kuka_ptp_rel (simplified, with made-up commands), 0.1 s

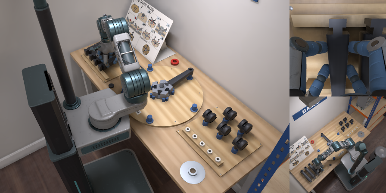R joints -1 -87 48 75 0 57 32, 240 483 50, 0 0 -100, 56 83 1, 52, tips 0 -36 157, 37 0 157, 0 35 157, -33 0 157. Torso joints 582. Base. Camera -83 -820 1130, 27 63 -73, 91 -41 -1

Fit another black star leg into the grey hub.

PTP_REL {A1 -0.08, A2 0.07, A3 -0.79, A4 -0.01, A5 0.01, A6 0.79, A7 0.00}
GRIP(35.7)
